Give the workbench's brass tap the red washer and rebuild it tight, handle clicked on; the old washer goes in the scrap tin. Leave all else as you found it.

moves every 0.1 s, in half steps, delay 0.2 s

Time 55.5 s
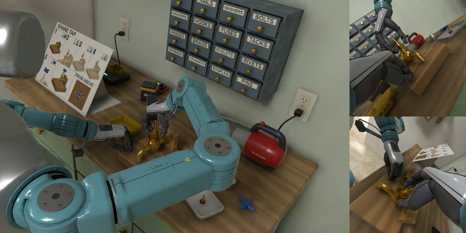C533 R499645448501600499436502577038t515520624i524573625m506574625e532597362 L476666447545588517418548468000t514453622i520447626m504451625e371652465

R502500502502584500500
R500500502500582500500e491466502
R500500502500584502500e493492517
R502502502502592500500
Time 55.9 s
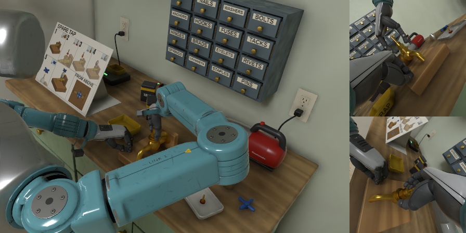C533 R498645448500600499500501600039t515520624i524573625m506574625e531586359 L476666447545588517418548468000t514453622i520447626m504451625e371651465

R502502502502600500500
R501500504500604500500
R501500504500604500500e445480575
R502500502500604500500
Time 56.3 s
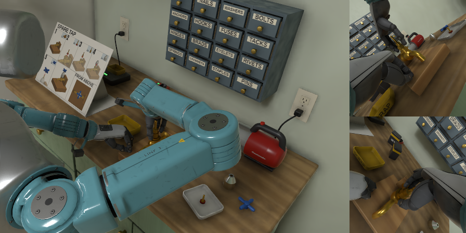C533 R498645448499600500566500575039t515520624i524573625m506574625e526584368 L476666447545588517418548468000t514453622i520447626m504451625e371651465

R502500500498604500500e435494575
R500502500498604500500e429496572
R500502502498604500500
R500500502498606500500
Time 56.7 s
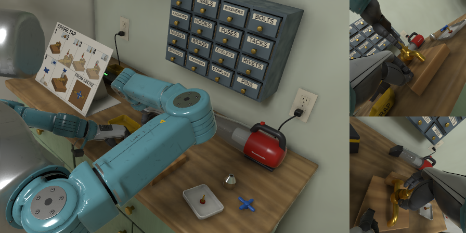C533 R499645448499600501598501518039t515520624i524573625m506574625e513582383 L476666447545588517418548468000t514453622i520447626m504451625e371651465

R500500502498604500500t500501500i500498500m500498500
R500502502498602500500i500499500m500499500
R500504500498600500500t500506499i499496499m500497499e433518544
R500504500500568500500t500503500i500497500m500497500e448496529
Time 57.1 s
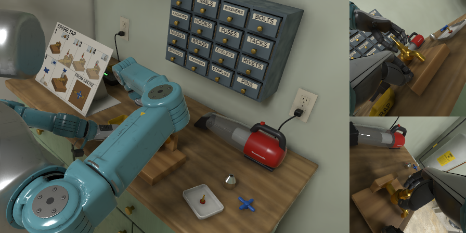C533 R499645448500600500583500445037t515521624i524572625m506573625e501589395 L476666447545588517418548468000t514453622i520447626m504451625e371652465

R501498504502528498500t500504500
Rt500498501i500501501m500500501
Rt500501500i500499500m500499500
Rt500507499i499496499m500496499
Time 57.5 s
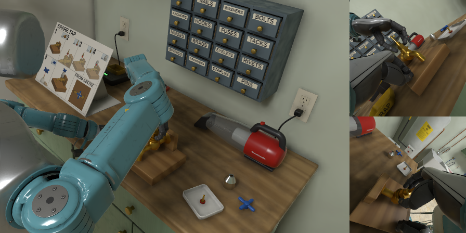C533 R498645448500600500562500422032t515523624i524570626m506571625e494588398 L476666447545588517418548468000t514453622i520447626m504451625e371651465

Rt500503500i500495500m500496500
Rt500503500i500495500m500495500
Rt500497501m500496501
Ri500495500m500495500
Ri500495500m500495500
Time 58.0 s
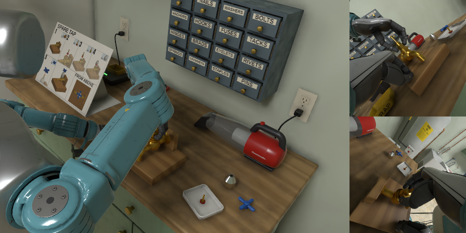C533 R498645448500600500562500422023t515527624i524565625m506565625e494588398 L476666447545588517418548468000t514453622i520447626m504451625e371651465

Ri500495500m500499500
Rt500505499i500498499m500498499
R500502502t501512497i499496498m500495497
Rt501518495i499493497m500492496
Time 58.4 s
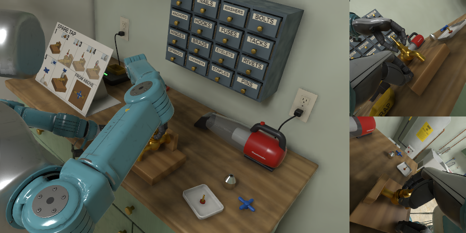C533 R499645448500600500562500422022t515525624i524561626m506563626e494588398 L476666447545588518418548468000t514453622i520447626m504451625e371651465

Rt501515496
hold
Ri498492498m499492497
Rt500514496
Rt500515496
Rt500516495i499492497m500492497
R500500502498498500500
R500502500498466500500e525502488
R502502502500426500500e554498472
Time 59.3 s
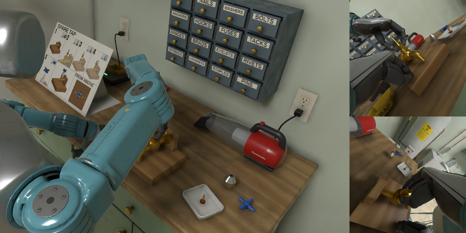C533 R499645448500600500563500422017t516529624i524561625m506562625e494588398 L476666447545588517418548468000t514453622i520447626m504451625e371651465

R502500502502402502500e563474457
R502500502500396502500
R502500500500398500500
R502500500500398500500
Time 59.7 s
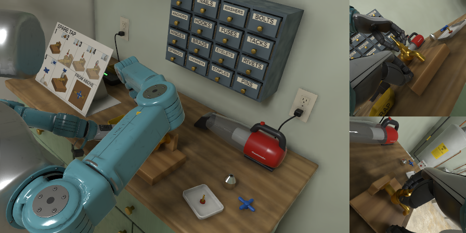C533 R498645448500600500594500466017t516529624i524560625m506562625e505584391 L476666447545588517418548468000t514453622i520447626m504451625e371651465

R502500500500398500500
R502500500500398502500e562492432
R504500501500398502500
R504502501500396502500
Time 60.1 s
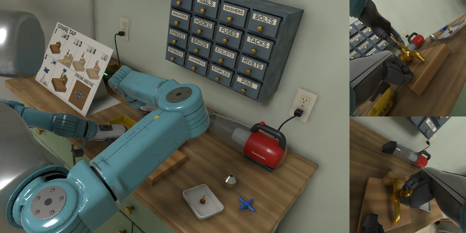C533 R498645448500600500588500548017t516529624i524560625m506562625e518581378 L476666447545588517418548468000t514453622i520447626m504451625e371651465

R504502501500396502500e552520428
R504502501500398502500
R504502501500404502500
R504502501500410502500e523524466
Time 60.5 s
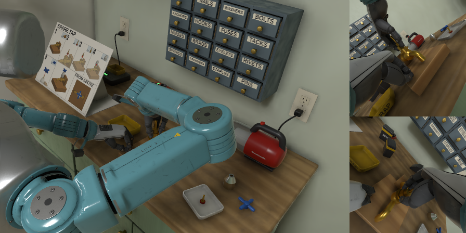C533 R498645448500600499539500592017t516529624i524560625m506562625e529585363 L476666447545588517418548468000t514453622i520447626m504451625e371652465

R506502503500414502500
R506502503500416502500
R506502503500418502500
R506502503500412502500
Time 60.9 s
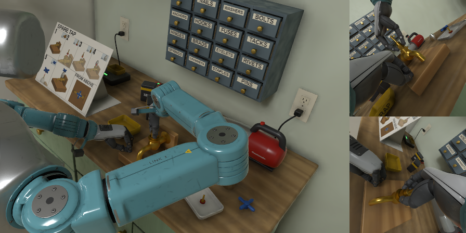C533 R498645448501600500473501596017t516529624i524560625m506562625e533592359 L476666447545588517418548468000t514453622i520447626m504451625e371651465

R506502503500406502500
R505502505498400502500
R503502505498398502500
R503502505498398502500
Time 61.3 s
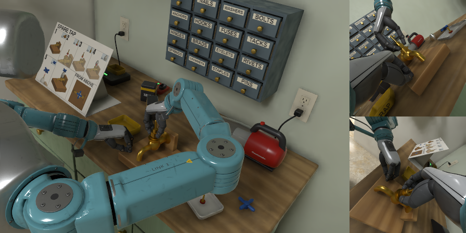C533 R498645448501600500420500559017t517530624i524561625m506562625e529601368 L476666447545588518418548468000t514453622i520447626m504451625e371651465

R503502505498400502500t498513497i498493498
R501500504498430502500t499505499i499497499m500497499
Rt500499500i500500499m500501500
R502502502500494500500t500499500i500501500
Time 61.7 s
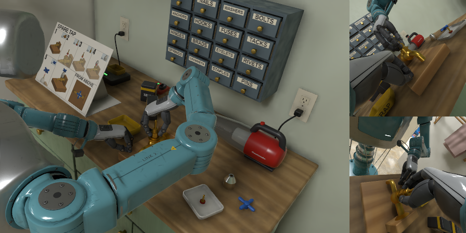C533 R498645448500600500401500488017t517530624i524561625m506562625e516603386 L476666447545588517418548468000t514453622i520447626m504451625e371651465

Rt499498500i500501500m500502500
Rt499498500i500502500m500502500
Rt499495500i500504500m500504500
Ri500504500
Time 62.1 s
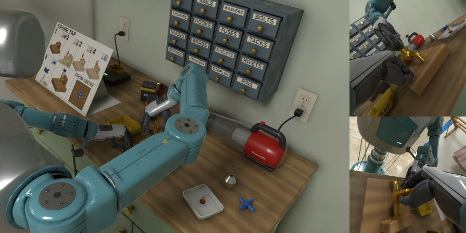C533 R498645448500600501401500485021t518528624i524563625m506564625e515603386 L476666447545588517418548468000t514453622i520447626m504451625e371651465

Rt500498500i500504500m500504500
Rt499500500i500503500
R502500502498504500500t499499500i499503500m500503500
R502502502498534500500t499496500i499505500m500505500e530496469
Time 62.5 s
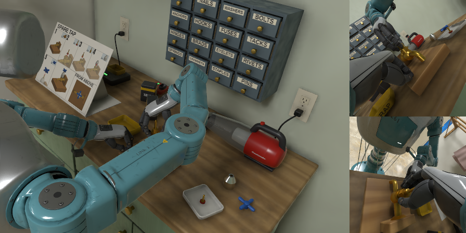C533 R498645448500600500401500485030t517524624i525568625m506569625e515603387 L476666447545588517418548468000t514453622i520447626m504451625e371651465

R502502502500574500500t499496500
R502502500500598500500
R502500500502604500500e566488407
R500500502502604502500
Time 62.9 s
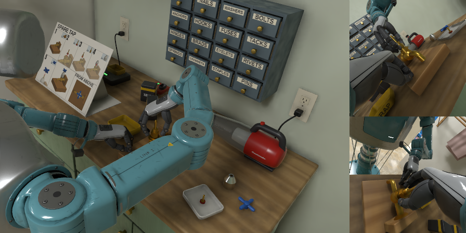C533 R499645448501600500402501520037t516521624i524573625m506573625e525603375 L476666447545588517418548468000t514453622i520447626m504451625e371651465

R500500500502602502500
R500500500502594502500e518446446
R500500500502588502500
R500500500502584502500
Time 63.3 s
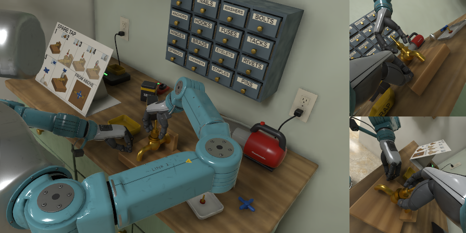C533 R499645448501600499442501581038t516520624i524573625m506574625e533595360 L476666447545588517418548468000t514453622i520447626m504451625e371652465

R500502502500582502500
R500500502500584500500e491488517 Le496504497
R500500502500590500500
R502502502502598500500
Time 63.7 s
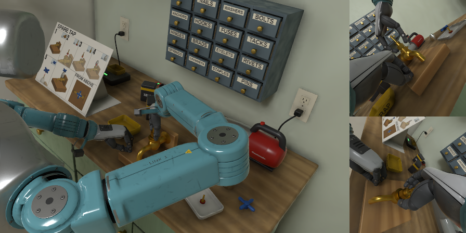C533 R498645448500600499507501600038t516520624i524573625m506574625e531587360 L476666447545588517418548468000t514453622i520447626m504451625e371651465

R501500504500604500500
R501500504500606500500e447480574
R502500502500604500500
R502502500498604500500e435488573
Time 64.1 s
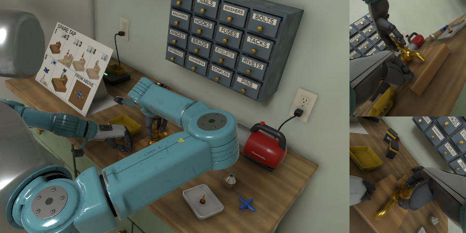C533 R498645448499600500565501576038t516520624i524573625m506574625e524584372 L476666447545588518418548468000t514453622i520447626m504451625e371652465

R500502502498604500500
R500500502498606500500e428506568
R500502500498606500500
R500502500498604500500t500501500m500499500
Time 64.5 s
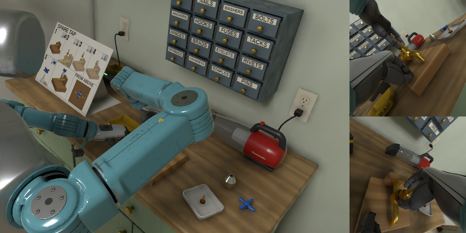C533 R499645448499600501600501501038t516520624i524573625m506574625e510584386 L476666447545588518418548468000t514453622i520447626m504451625e371651465

R498504502498602500500
R500504500498602500500t500506500i500498500m500497499e430516546
R500502500498572500500t499502500m500497500e444496528
R501496504502532498500t500503500
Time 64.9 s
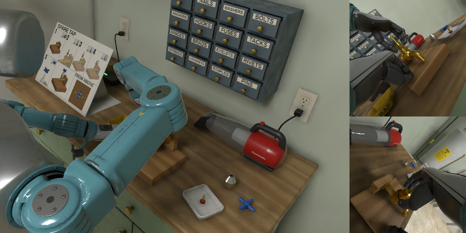C533 R498645448500600499572500431036t516522624i524573625m506573625e497589397 L476666447545588517418548468000t514453622i520447626m504451625e371651465

R502500502500506500500t500498500i500501500m500500501
Rt500501500i500500501m500499500
Rt500506499i500497500m500497499
Rt500502500i500497500m500496499
